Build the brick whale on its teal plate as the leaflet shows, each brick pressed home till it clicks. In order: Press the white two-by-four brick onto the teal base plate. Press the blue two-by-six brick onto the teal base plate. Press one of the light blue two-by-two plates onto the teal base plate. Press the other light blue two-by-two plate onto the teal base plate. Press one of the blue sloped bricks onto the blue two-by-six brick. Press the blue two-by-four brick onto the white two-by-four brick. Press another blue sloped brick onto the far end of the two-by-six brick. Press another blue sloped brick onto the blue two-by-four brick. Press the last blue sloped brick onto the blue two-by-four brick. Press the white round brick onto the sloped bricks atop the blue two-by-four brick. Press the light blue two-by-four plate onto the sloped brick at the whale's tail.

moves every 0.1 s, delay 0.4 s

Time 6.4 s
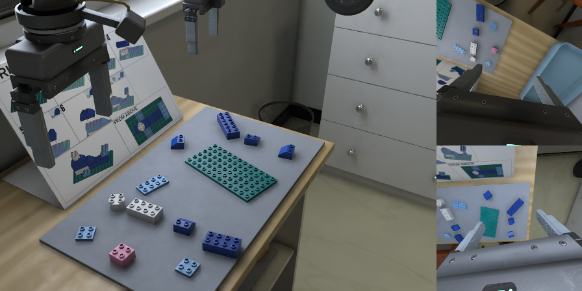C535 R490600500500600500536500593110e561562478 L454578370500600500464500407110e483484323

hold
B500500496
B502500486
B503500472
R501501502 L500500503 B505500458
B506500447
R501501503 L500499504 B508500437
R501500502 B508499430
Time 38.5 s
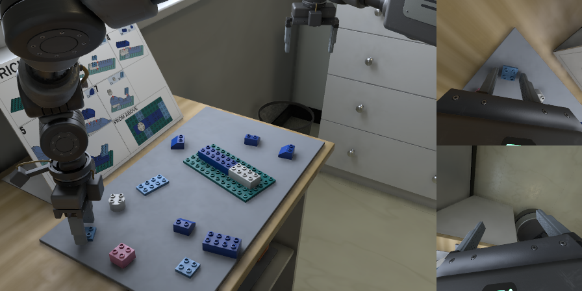C535 R562630559500600500600500498110e612583500 L436655407500600500501500600045e453537372

L500500500500500500460
L500499500500500500460
L500499500500500500465
hold
hold
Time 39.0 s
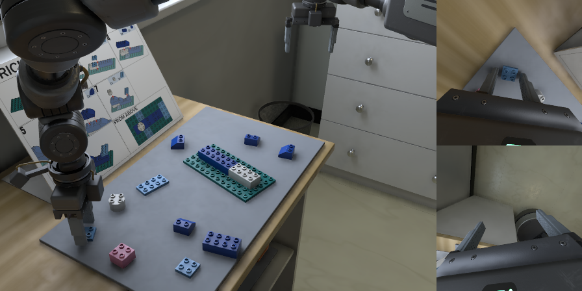C535 R562630559500600500600500498110e612583500 L435655407500600500501500600042e454537372

hold
L501500500
hold
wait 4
L502491501500499500500
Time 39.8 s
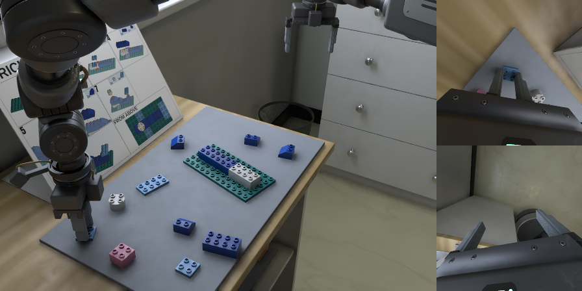C535 R562630559500600500600500498110e612583500 L436655407500600500501500600025e454537372

L507482504500497500500
L521477512500492500500e496484496
L536480519499487500500e497489501
L547487526499484500500
L552494528500483500500
L553499528500482499500
L553500528500482499500
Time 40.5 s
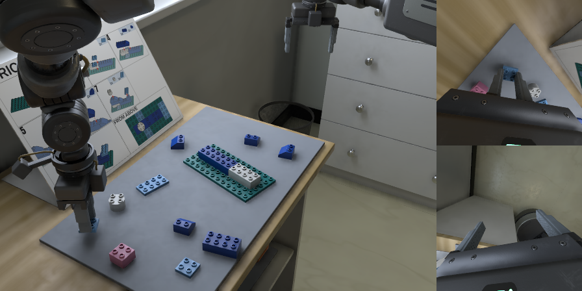C535 R562630559500600500600500498110e612584500 L439649409500600500496500600025e453533370

L553500529500482500500
L553501528500482500500e505515535
L553500529500482500500
L553500528500482499500
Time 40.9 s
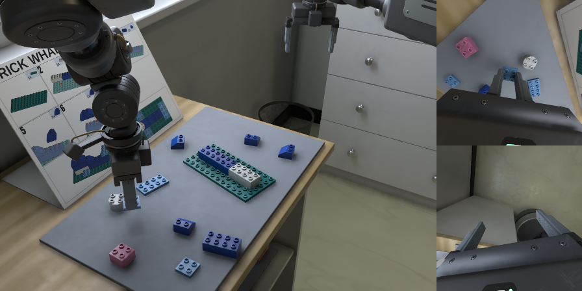C535 R562630559500600500600500498110e612584500 L459646419500600500473500596025e453535374

L552501528500482499500
L549504526499483500500
L538507521499488500500
L527509515500493500500e513513527
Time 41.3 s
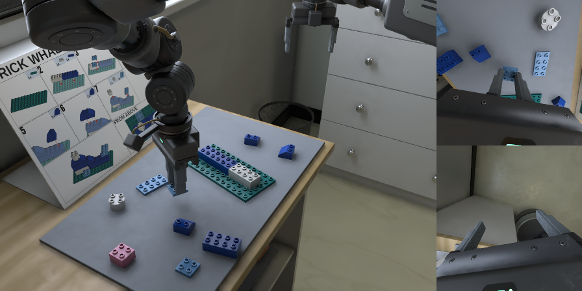C535 R562630559500600500600500498110e612583500 L480646430500600500451500587025e455541387

L514510508
L506509504501498500500
L502506501500499500500
hold
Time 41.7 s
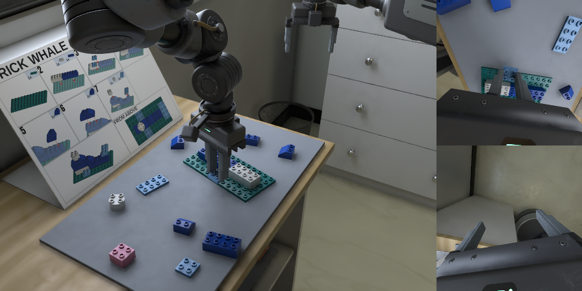C535 R562630559500600500600500498110e612583500 L499647441500600499433501574025e460549403

hold
L500500501
hold
L500500500
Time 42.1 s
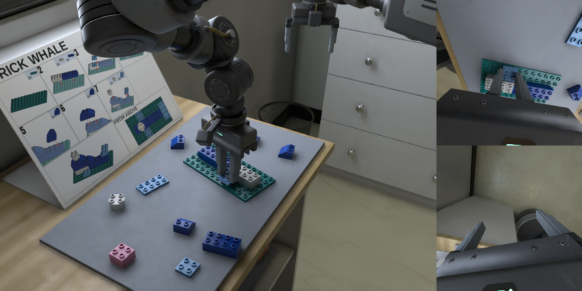C535 R562630559500600500600500498110e612584500 L502651443500600500430500572025e463552406

hold
hold
hold
hold
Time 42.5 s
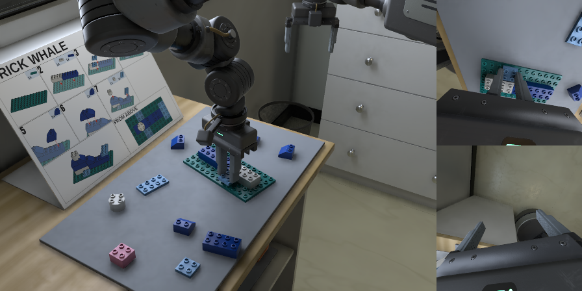C535 R562630559500600500600500498110e612584500 L502651443500600499431500572025e463552407

hold
L500502500
L501504500
L501505500
L500505500
L500503500
hold
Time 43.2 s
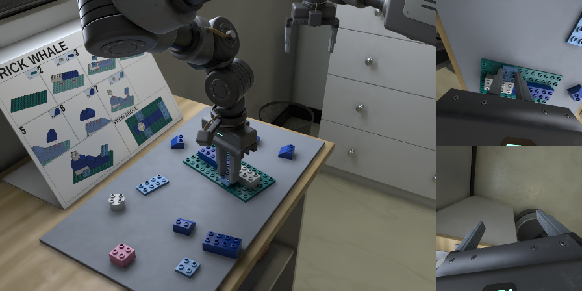C535 R562630559500600500600500498110e612584500 L502651443500600499431500572025e463552407

hold
L500505500
L500508500
L500511500
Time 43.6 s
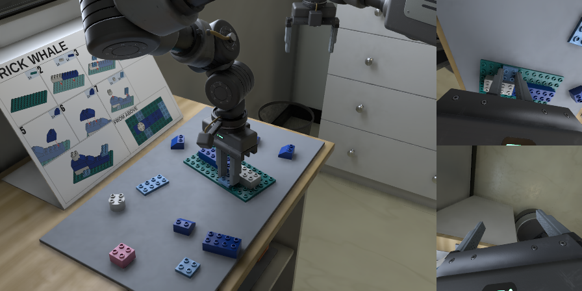C535 R562630559500600500600500498110e612584500 L503652443500600500431500572025e464553407

L500512500
hold
hold
L500505500
L500501499
